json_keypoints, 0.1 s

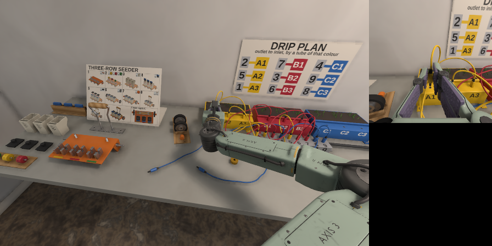R 887 -25 152, 99 -5 -9, -5 -100 1, 11. Base. Head 9 38. Camera 241 13 549, 78 12 -62, 16 -99 0
{"arm": {"points": [767.4, -18.8, 163.1, 887.5, -9.2, 151.8, 885.9, -40.4, 152.2]}, "base": [0.0, 0.0, 0.000], "head": [0.159, 0.665]}

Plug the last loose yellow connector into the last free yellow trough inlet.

{"arm": {"points": [795.2, -29.7, 129.3, 914.9, -19.4, 121.9, 915.0, -39.7, 122.2]}, "base": [0.1, 0.0, 0.000]}
